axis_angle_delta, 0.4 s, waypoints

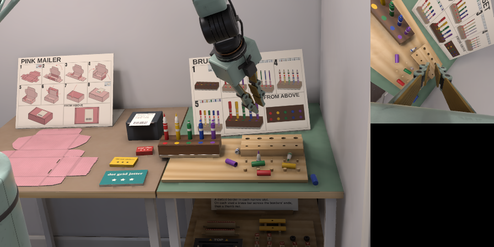R 691 -604 982, 49 -24 -84, 56 -65 52, 19. Base. Camera -761 -641 1519, 91 16 -38, 14 -99 -9

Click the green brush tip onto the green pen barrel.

position: -1.5 -6.8 -1.5; rotation: 0.56 -0.61 -0.55 24.2
base: 0.0 0.0 0.0
